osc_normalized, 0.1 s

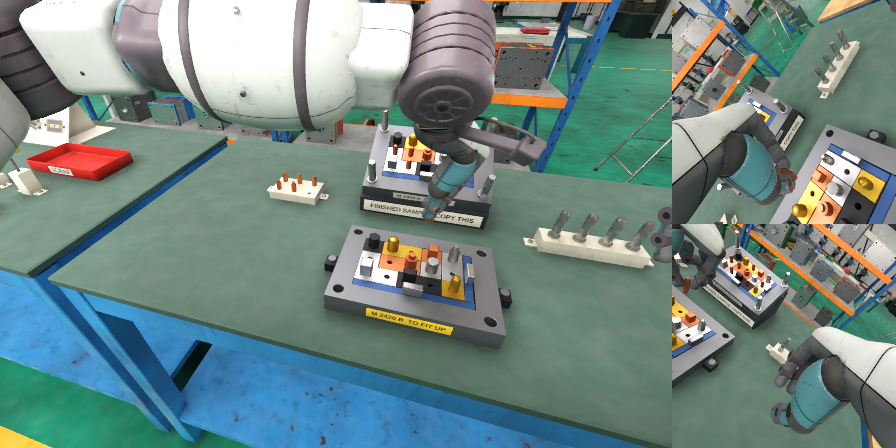R 624 -301 172, 0 0 -100, 98 18 0, 23, tips 21 37 153, 33 79 155, 9 80 155. L 700 -12 146, 8 18 -98, -91 42 0, 0, tips 21 -44 153, 24 -71 155, 9 -56 79. Base. Camera 260 25 426, 76 23 -61, 29 -96 0

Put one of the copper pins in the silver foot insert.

[0.000, 0.000, 0.000, 0.000, 0.000, 0.000, 0.61, 0.000, 0.000, 0.000, 0.000, 0.000, 0.000, 0.000, 0.000, 0.000, -0.048, -0.086, -0.084, 0.001, -0.001, 0.008, 1.00, 0.000, 0.000, 0.000, 0.000, 0.000, 0.000, 0.000, 0.000, 0.000, 0.000, 0.000, 0.000]
